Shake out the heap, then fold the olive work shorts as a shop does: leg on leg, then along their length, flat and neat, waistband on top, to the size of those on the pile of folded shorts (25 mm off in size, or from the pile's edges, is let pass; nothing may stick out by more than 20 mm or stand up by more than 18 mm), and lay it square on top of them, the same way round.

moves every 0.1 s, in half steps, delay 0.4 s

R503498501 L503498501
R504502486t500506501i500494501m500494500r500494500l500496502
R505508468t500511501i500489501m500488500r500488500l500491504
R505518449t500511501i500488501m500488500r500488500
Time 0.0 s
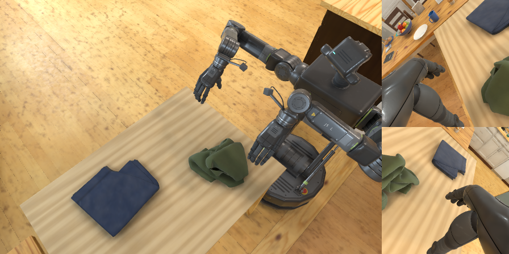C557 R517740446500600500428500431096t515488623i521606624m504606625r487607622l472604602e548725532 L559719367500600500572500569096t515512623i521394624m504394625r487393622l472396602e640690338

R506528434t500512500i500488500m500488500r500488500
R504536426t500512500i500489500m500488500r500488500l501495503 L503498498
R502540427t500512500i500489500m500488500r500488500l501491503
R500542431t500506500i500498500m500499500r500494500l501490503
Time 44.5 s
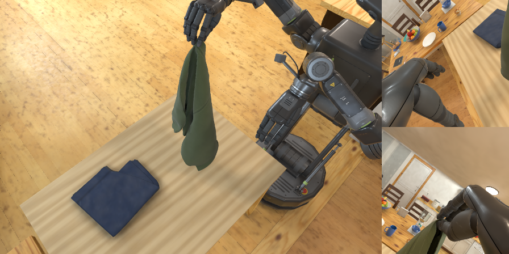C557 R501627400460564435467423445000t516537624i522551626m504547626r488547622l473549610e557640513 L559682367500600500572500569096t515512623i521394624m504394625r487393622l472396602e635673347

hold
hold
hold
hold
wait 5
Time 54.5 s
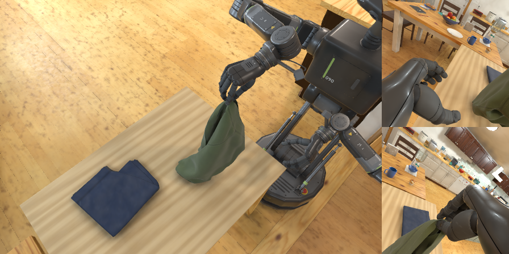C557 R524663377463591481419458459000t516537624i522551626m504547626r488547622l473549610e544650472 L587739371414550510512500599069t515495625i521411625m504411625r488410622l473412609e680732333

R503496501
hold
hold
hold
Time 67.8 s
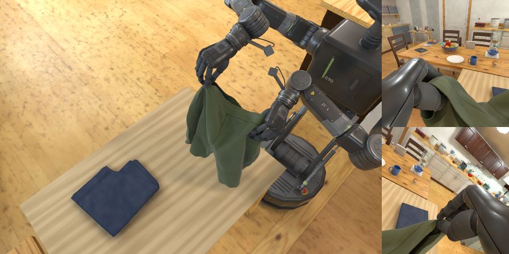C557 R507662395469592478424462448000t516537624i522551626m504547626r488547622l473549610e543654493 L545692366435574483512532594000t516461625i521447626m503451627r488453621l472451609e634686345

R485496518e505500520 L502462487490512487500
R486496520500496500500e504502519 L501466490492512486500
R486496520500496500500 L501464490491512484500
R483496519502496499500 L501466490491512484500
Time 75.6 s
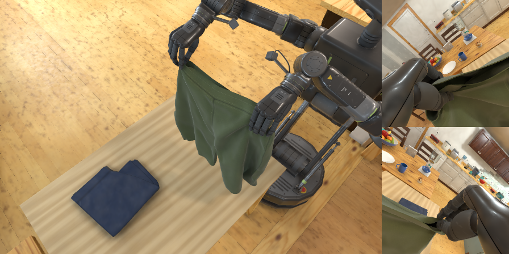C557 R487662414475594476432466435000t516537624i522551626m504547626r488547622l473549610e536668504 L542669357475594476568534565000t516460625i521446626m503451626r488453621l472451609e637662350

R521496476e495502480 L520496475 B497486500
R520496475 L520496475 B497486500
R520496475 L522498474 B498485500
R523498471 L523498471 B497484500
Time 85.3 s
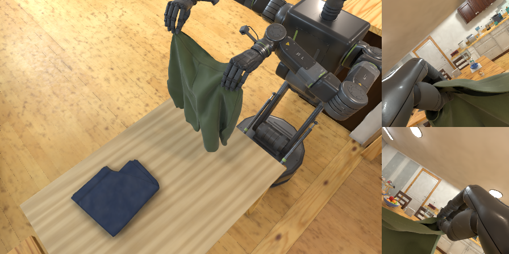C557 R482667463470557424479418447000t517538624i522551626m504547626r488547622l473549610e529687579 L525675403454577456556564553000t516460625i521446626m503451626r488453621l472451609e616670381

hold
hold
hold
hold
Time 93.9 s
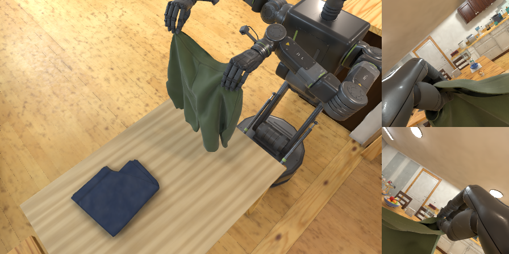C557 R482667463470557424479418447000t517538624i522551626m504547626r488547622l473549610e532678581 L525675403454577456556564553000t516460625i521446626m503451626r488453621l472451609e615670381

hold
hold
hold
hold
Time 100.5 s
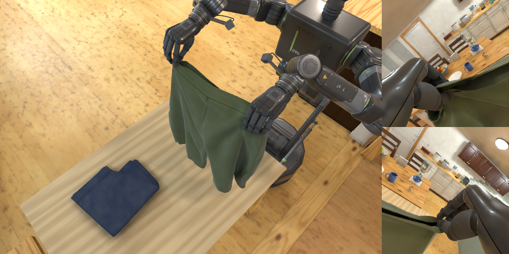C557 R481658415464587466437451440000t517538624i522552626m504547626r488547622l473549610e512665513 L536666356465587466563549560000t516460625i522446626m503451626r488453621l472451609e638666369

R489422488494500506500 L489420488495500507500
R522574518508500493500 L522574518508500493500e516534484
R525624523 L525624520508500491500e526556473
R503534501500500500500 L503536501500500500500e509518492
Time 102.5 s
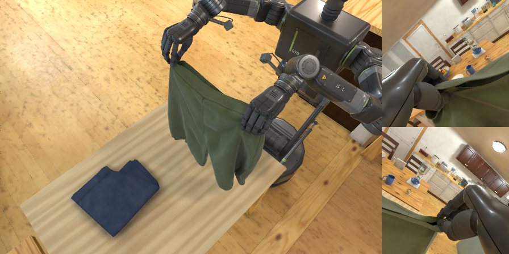C557 R481660414463587466437450441000t516539624i522552626m504547626r488547622l473549610e511668515 L536667356464586465563550560000t516460625i522446626m503451626r488453621l472451609e639669368

hold
hold
hold
hold
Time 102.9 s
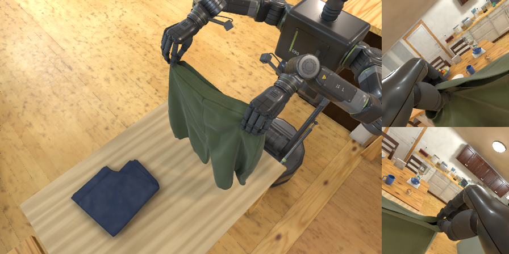C557 R480660414463587466437450441000t516539624i522552626m504547626r488547622l473549610e511668515 L536667356464586465563550560000t516460625i522446626m503451626r488453621l472451609e639669368

hold
hold
hold
hold
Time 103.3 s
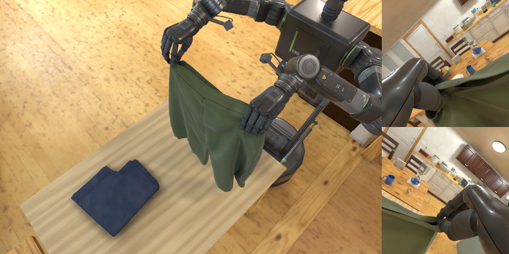C557 R480660414463587466437450441000t516539624i522552626m504547626r488547622l473549610e511668515 L536667356464586465563550560000t516460625i522446626m503451626r488453621l472451609e639669368

hold
hold
hold
hold
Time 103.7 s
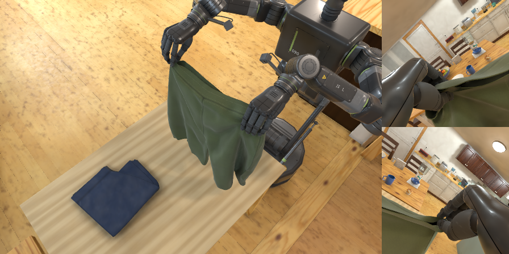C557 R480660414463587466437450441000t516539623i522552626m504547626r488547622l473549610e511668515 L536667356464586465563550560000t516460625i522446626m503451626r488453621l472451609e639669368

hold
hold
hold
hold
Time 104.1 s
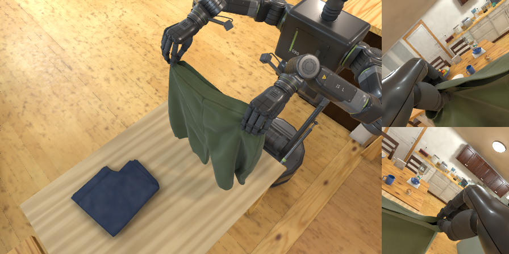C557 R480660414463587466437450441000t516539623i522552626m504547626r488547622l473549610e511668515 L536667356464586465563550560000t516460625i522446626m503451626r488453621l472451609e639669368

hold
hold
hold
hold
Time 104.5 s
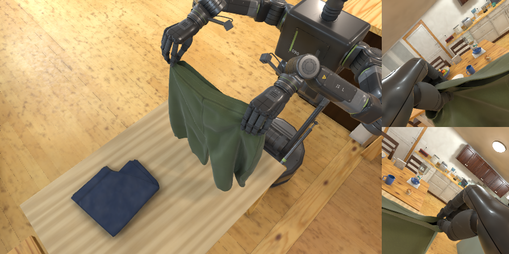C557 R480660414463587466437450441000t516539623i522552626m504547626r488547622l473549610e511668515 L536667356464586465563550560000t516460625i522446626m503451626r488453621l472451609e639669368

hold
hold
hold
R494496494 L496500493
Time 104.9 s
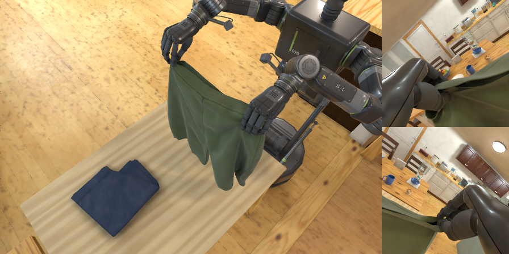C557 R480660414463587466437450441000t516539623i522552626m504547626r488547622l473549610e511668515 L536667356464586465563550560000t516460625i522446626m503451626r488453621l472451609e639669368

R484498484498500501500 L486502483499500503500
R472500472498500504500 L472506472498500504500
R464502465496500505500e503502473 L463506463496500505500
R461504460496498505500e505502472 L461506460496500505500
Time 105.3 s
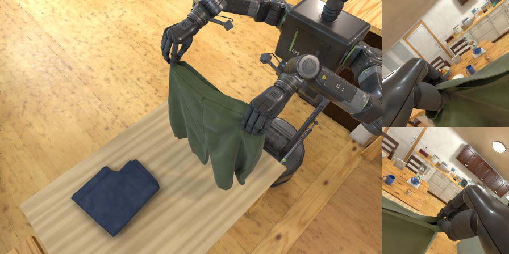C557 R480660414463587466437450441000t516539623i522552626m504547626r488547622l473549610e511668515 L535667356464586465563550560000t516460625i522446626m503451626r488453621l472451609e639670368

R460506463496500505500 L462506462496500505500
R463508463496500505500 L465506463496500505500
R463508463494500506500 L463506463494500506500
R463510463494500506500 L465508463494500506500
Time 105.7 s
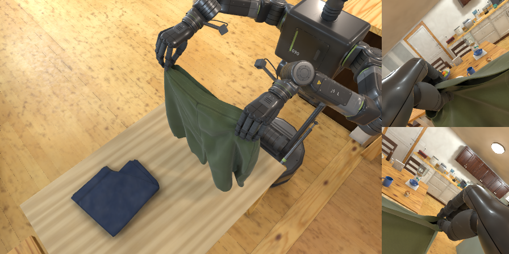C557 R474660408462585464438448441000t516539623i522552626m504547626r488547622l473549610e511669509 L529669350462585464562552559000t516460625i522446626m503451626r488453621l472451609e635671369

R463512463496500505500 L463512463494500506500
R464512465496500505500 L464514465496500505500
R465514467495500507500 L466516464494500506500e470504517
R465518467495500507500e511510464 L467518466495500507500e467508519
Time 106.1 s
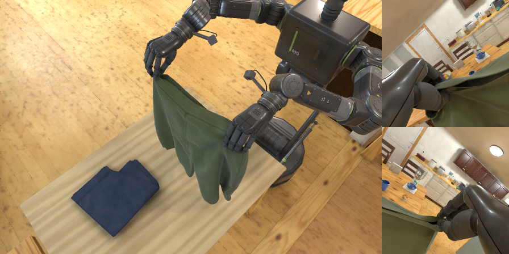C557 R465662400460583461440444443000t516539623i522552626m504547626r488547622l473549610e512671502 L521671342460583461560556557000t516460625i522446626m503451626r488453621l472451609e629674371

R467522466494500506500e513510458 L468520468495500507500
R472518470494500506500e513510463 L472520470494500506500
R474522475494500506500e512514468 L475522473494500506500
R480516481 L481516479
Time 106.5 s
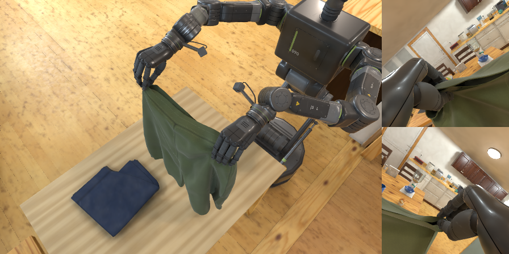C557 R456667391457580459442440444000t516539623i522552626m504547626r488547622l473549610e514673494 L511675333457580459558560555000t516460625i522446626m503451626r488453621l472451609e622675374

R487512489498500504500 L489512488498500504500
R501516497 L499514498
R509524508 L511524507
R520538519 L521538516
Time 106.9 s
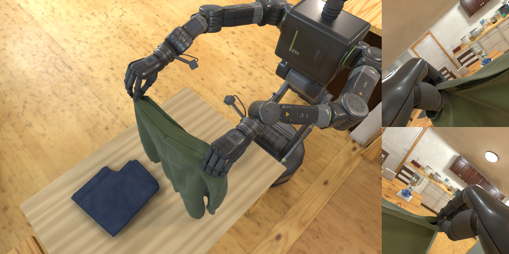C557 R450671386454578456444437446000t516539623i522552626m504547626r488547622l473549610e517674488 L506679327454577456556563553000t516460625i522446626m503451626r488453621l472451609e617678378

R526546525 L527548524
R533548530 L533548530
R538544534 L537544532
R541540539 L540538535
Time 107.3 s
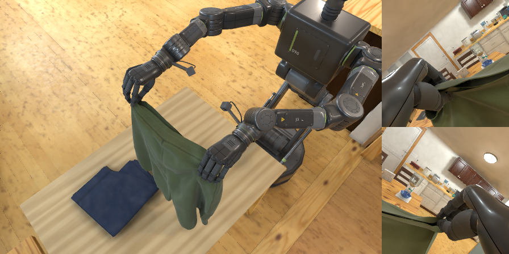C557 R450675385453577456445436447000t516539623i522552626m504547626r488547622l473549610e515678491 L505684327453577456556564553000t516460625i522446626m503451626r488453621l472451609e619681376

R543538540e486524552 L542538538e535524477
R543536540e488520551 L542536538e537520481
R543538540e490520547 L541538536
R542538541 L540536537
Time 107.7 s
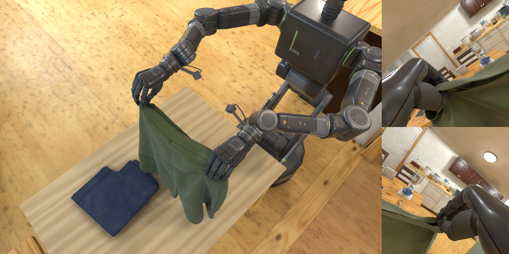C557 R456685391453576456445436447000t516539623i522552626m504547626r488547622l473549610e510686502 L511694333453576456555565552000t516460625i522446626m503451626r488453621l472451609e627689370

R541540539 L540540537
R540538537 L540536537
R542538538 L540538535
R542538538 L540538535e528518493
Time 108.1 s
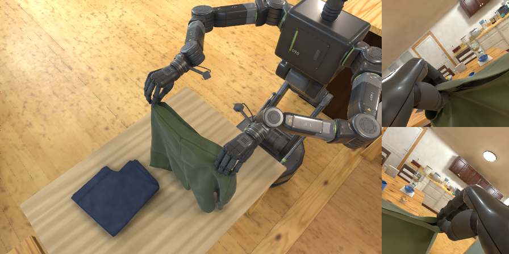C557 R465693399453576455445435447000t516539623i522552626m504547626r488547622l473549610e508690512 L520702340453576456555565552000t516460625i522446626m503451626r488453621l472451609e636694366

R541540536 L540540537
R540540537 L540540537
R540540537 L540542537
R540538537 L538538534
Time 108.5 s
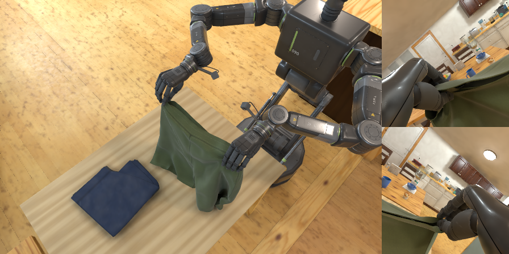C557 R473702407453576456445436447000t516539623i522552626m504547626r488547622l473549610e508696521 L527710348453576456555565552000t516460625i522446626m503451626r488453621l472451609e642699364

R540540537e504516532 L538540534e522520499
R540542537e504514532 L538540534e522520499
R539542536e506516531 L539542536e521522500
R539544536e507518528 L539542536e520524503
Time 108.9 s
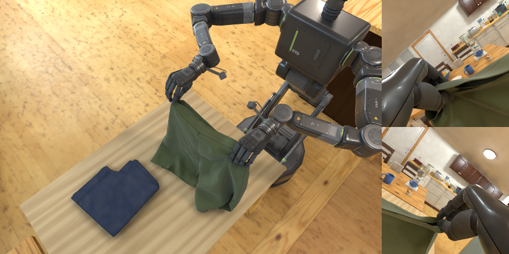C557 R482712415453576456445436447000t516539623i522552626m504547626r488547622l473549610e508700528 L536720356453576456556564553000t516460625i522446626m503451626r488453621l472451609e648704364

R537542537e508518530 L538544534
R539542536e509518527 L537544532
R538544534e509520527 L537544532
R538544534e509518525 L537542532
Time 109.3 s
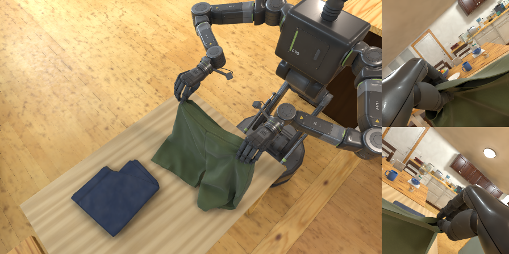C557 R488720422453576456445436447000t516539623i522552626m504547626r488547622l473549610e509704535 L542728362453576456556564553000t516460625i522446626m503451626r488453621l472451609e652709364

R538546534e509518525 L536544535
R538544534e511518524 L535544533
R536546535e511518524 L534546531
R536546535e511518524 L536544530
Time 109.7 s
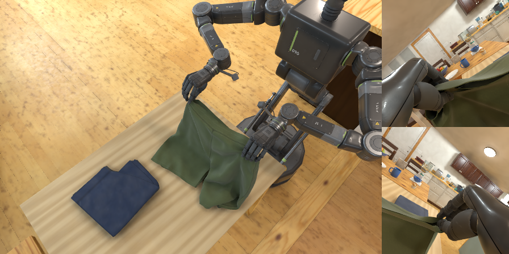C557 R496729429453577456445436447000t516539623i522552626m504547626r488547622l473549610e511708541 L549737369453576456556565552000t516460625i522446626m503451626r488453621l472451609e656714365

R535546533e512520521 L534546531
R535546533e514518520 L534544531
R535546533e513518518 L534546531
R537548532e513520515 L533546530
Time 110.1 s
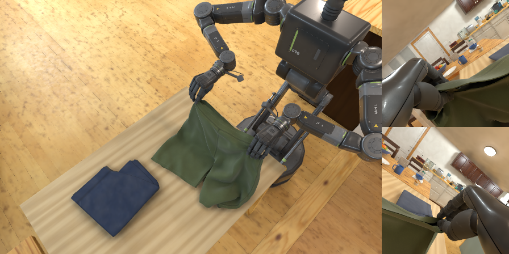C557 R504740436453577456445436447000t516539623i522552626m504547626r488547622l473549610e513711546 L557748376453577456556564553000t516460625i522446626m503451626r488453621l472451609e659720366

R536548530e513522515 L532548528
R534548531502500499500e513518515 L530546529502500499500
R532550532e512518514 L530548529
R532550532501500497500 L529546527502500499500
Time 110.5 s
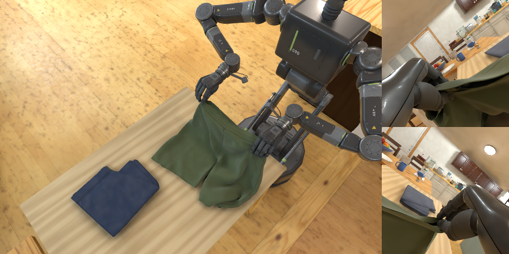C557 R510748442453577456445436447000t516539623i522552626m504547626r488547622l473549610e516715550 L563756382453576456556564553000t516460625i522446626m503451626r488453621l472451609e662725368

R533550530 L530548524
R532548528502500499500 L528546525501500497500
R533550530503500498500 L528546525e506520515
R531550531 L528544525502500499500e505518513
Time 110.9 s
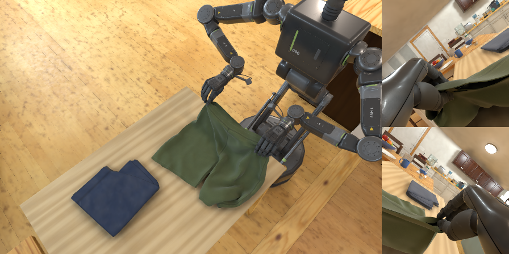C557 R517760449454577456444436447000t516539623i522552626m504547626r488547622l473549610e519719553 L570767388454577457556564553000t516460625i522446626m503451626r488453621l472451609e665731371

R531550531 L528544525503500498500
R532552528503500498500 L528544525
R532550528 L527542524502498496500
R532550528502500496500 L526540522
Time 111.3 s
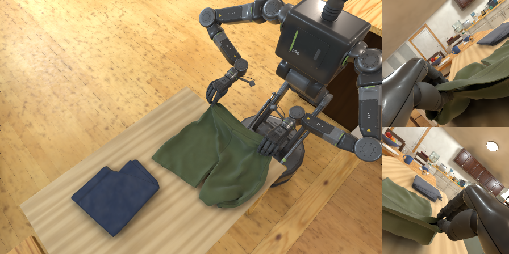C557 R523769455455578457443438446000t516539623i522552626m504547626r488547622l473549610e522724555 L575776393455578457557563553000t516460625i522446626m503451626r488453621l472451609e667735374

R530550529502500496500e511516503 L525538523503500498500
R527546526502500496500 L523532519503500498500
R522540522503500498500 L519526517502500496500
R518532515503500498500 L514518513502500496500
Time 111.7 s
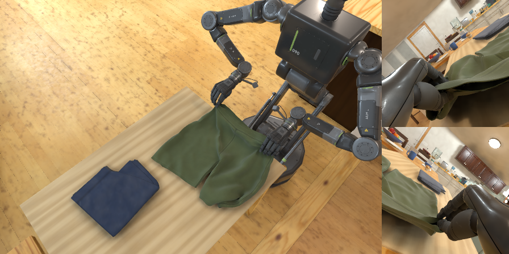C557 R530780461456579458443439445000t516539623i522552626m504547626r488547622l473549610e525728556 L580785398456580458558561555000t516460625i522446626m503451626r488453621l472451609e669740378

R513524511503500498500 L512512509
R506512506 L506506503502500499500
R503504501502500499500 L503502501502500499500
hold
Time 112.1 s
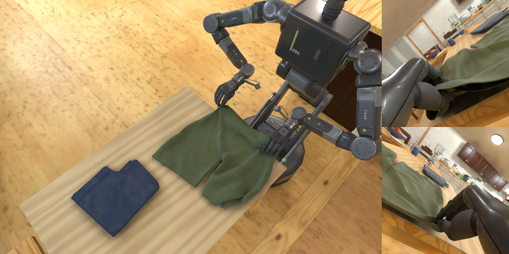C557 R535789466457581460441441444000t516539623i522552626m504547626r488547622l473549610e527732557 L584791402458581459559559556000t516460625i522446626m503451626r488453621l472451609e670743380

R500498500
hold
hold
hold
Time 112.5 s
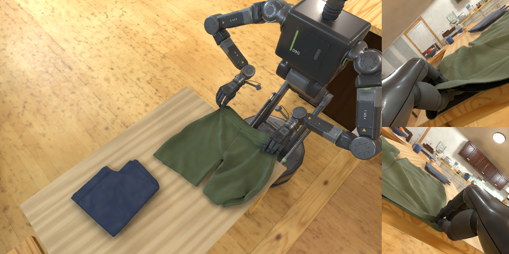C557 R536792467458582461441442444000t516539623i522552626m504547626r488547622l473549610e528732556 L585793403458582460559557557000t516460625i522446626m503451626r488453621l472451609e671743380

L498500497
Le494496497
hold
hold
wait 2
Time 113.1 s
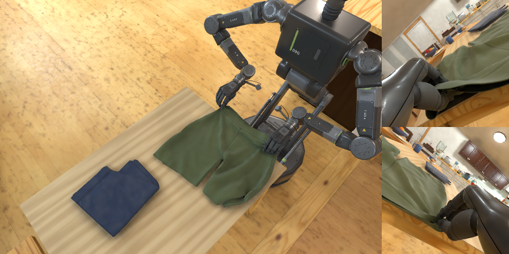C557 R536792467458582460441442444000t516539623i522552626m504547626r488547622l473549610e528732557 L585793403458582461559557557000t516460625i522446626m503451626r488453621l472451609e670743380

R499500498t504536480i496475487m501490493r500502500l499502500 Lt505460477i497524488m502511493r499497501l500498500
Rt501516493i498496498m500506499r499512501l497513502 Lt501483491i499506496m501495498r499490501l497487502
Rt499486501i500520501m500522501r498528501l498527501 Lt499514499i499483500m500474501r499473502l498473502
R502498499t498472501i499528499m500531500r499529500l500528500 Lt497530500i499474499m498467500r499469500l500472500
Rt499467501i499526498m500526499r501520499 Lt498534501i499474499m499474499r501477499l502481499
Rt499473499i499516498m500516499r502511499l502510498 Lt499522500i500485499m500488498r501488498l502491498
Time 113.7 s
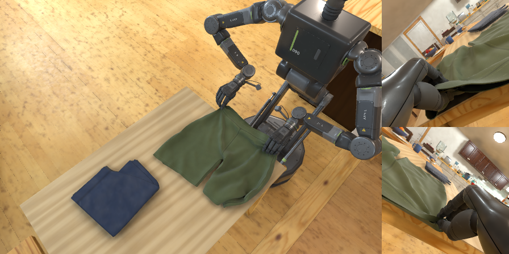C557 R536792467458582461441442444000t516539623i522553626m504549626r487550622l471553610e528732557 L585793403458582460559557557000t517459624i522445626m506449626r487450622l471447610e670743380

Rt499483498i500505500r501506499l501506499 Lt500507500m500498499l502494499
Ri500501500m500502500l501504499 Lt500499500i500500501l501496499
Rt500503501 Li500501500
Rt500509502
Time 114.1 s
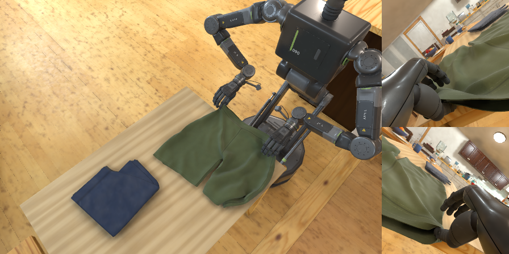C557 R536792467458582461441442444051t516513624i521579625m504578625r487578622l471580610e528732557 L585793403458582460559557557053t515487624i521420625m504418626r487421622l471420610e670743380

Rt500510501
hold
hold
hold
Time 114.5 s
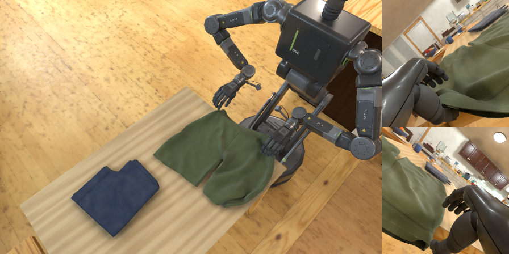C557 R536792467458582461441442444064t515504624i521582625m504582625r488583621l472584609e528732557 L585793403458582460559557557056t515489624i521418626m504418625r487418621l472416609e670743380

hold
hold
hold
hold
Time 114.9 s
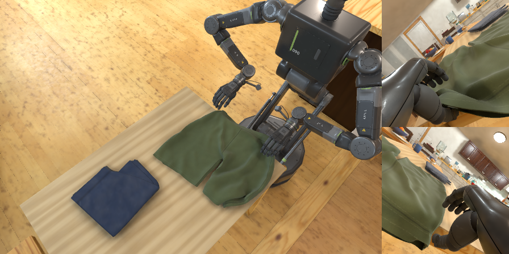C557 R536792467458582461441442444055t515512624i521582625m504582625r488583621l472584609e528732557 L585793403458582460559557557055t515489624i521419625m504418625r487418621l472416609e670743380

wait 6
R496500498
hold
R496500498
hold
hold
hold
hold
B498500500
B496500500
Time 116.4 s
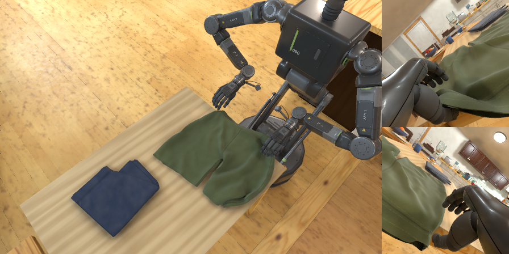C557 R535792467458582461441442444055t515512624i521582625m504582625r488583621l472584609e528732557 L585793403458582460559557557055t515489624i521419625m504418625r487418621l472416609e670743380

B496500500
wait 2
B499500500
hold
B498500500
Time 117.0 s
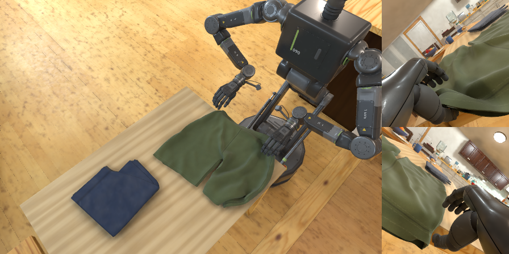C557 R537792468458582460441442444055t515512624i521582625m504582625r488583621l472584609e528732557 L586793404458582460559558556055t515489624i521419625m504418625r487418621l472416609e671743381

hold
B498500500
B497500500
B497500500
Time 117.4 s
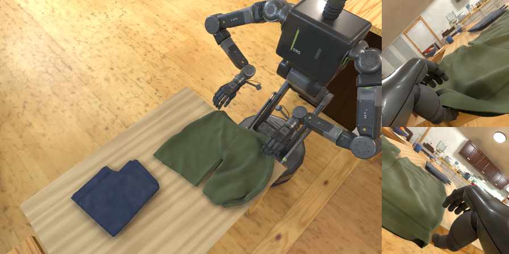C557 R537792468458582461441443444055t515512624i521582625m504582625r488583621l472584609e529732558 L586793404458582460559557557055t515489624i521419625m504418625r487418621l472416609e671743381

B497500500
B496500500
B496500500
B496500500
